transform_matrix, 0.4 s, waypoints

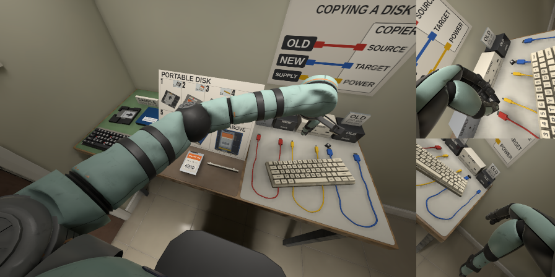R 300 -480 171, 0 0 -100, 100 0 0, 81, tips 13 -10 103, 18 89 104, 3 90 105. L 564 -169 159, 0 0 -100, -85 52 0, 12, tips 13 -26 104, 20 -50 105, 5 -50 106. Base. Head 19 43. Camera 144 23 547, 59 23 -78, 31 -95 -5
right matrix: 0.000 1.000 -0.001 0.300 1.000 0.000 0.003 -0.480 0.003 -0.001 -1.000 0.171; gripper: 0.081; thumb: 0.013 -0.010 0.103; index: 0.018 0.089 0.104; middle: 0.003 0.090 0.105
left matrix: -0.521 -0.854 0.001 0.564 -0.854 0.521 0.001 -0.169 -0.001 -0.001 -1.000 0.159; gripper: 0.012; thumb: 0.013 -0.026 0.104; index: 0.020 -0.050 0.105; middle: 0.005 -0.050 0.106
base: 0.000 0.000 0.000
head: 0.323 0.754

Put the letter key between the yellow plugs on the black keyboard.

right matrix: 0.000 1.000 0.000 0.299 1.000 0.000 0.003 -0.480 0.003 0.000 -1.000 0.171
left matrix: -0.521 -0.853 0.000 0.563 -0.853 0.521 0.001 -0.167 -0.001 0.001 -1.000 0.276; gripper: 0.000; thumb: 0.012 -0.032 0.102; index: 0.019 -0.047 0.104; middle: 0.005 -0.047 0.104
